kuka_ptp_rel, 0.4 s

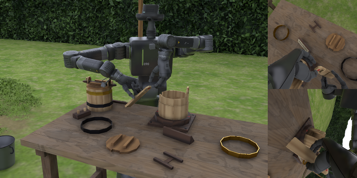R joints 81 69 -85 119 119 -41 -122, 433 -151 173, 70 44 -56, -63 75 -20, 39, tips 15 19 125, 24 73 126, 6 73 125, -10 43 56, -22 42 51. L joints 108 8 -91 70 103 -86 100, 501 -75 268, -40 -48 -78, -69 -40 61, 21, tips 15 -29 125, 23 -65 125, 6 -65 125, -10 -40 66, -21 -39 60. Torso joints 282. Base. Camera 1738 -306 638, -95 10 -31, 11 99 0

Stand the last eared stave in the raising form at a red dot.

R: PTP_REL {A1 0.00, A2 0.03, A3 -0.01, A4 0.05, A5 -0.03, A6 0.03, A7 0.02}
R: GRIP(24.3)
L: PTP_REL {A1 -2.01, A2 -0.56, A3 -0.71, A4 2.69, A5 -1.01, A6 2.30, A7 2.45}
L: GRIP(9.0)
L: SET_thumb({thumb_x -0.1, thumb_y -6.1, thumb_z 0.0})
L: SET_index({index_x 0.0, index_y 6.1, index_z 0.1})
L: SET_middle({middle_x 0.0, middle_y 5.5, middle_z 0.0})
